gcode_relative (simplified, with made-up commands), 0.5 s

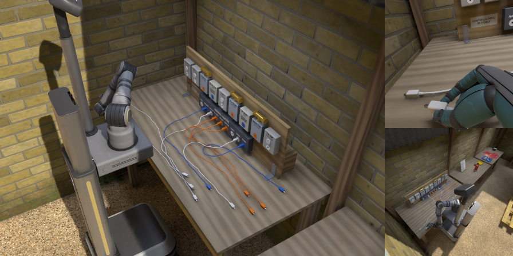R 206 452 36, 24 78 -57, 96 -29 0, 4, tips 12 26 105, 13 48 106, 5 37 60. Base. Camera -300 -1344 1318, 38 68 -63, 87 -49 -1

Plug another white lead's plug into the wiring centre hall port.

G91 G1 X0.9 Y-0.2 Z10.4 A0.0 B0.0 C0.0 S0.0
M100 (middle) 0.1 0.2 -4.9
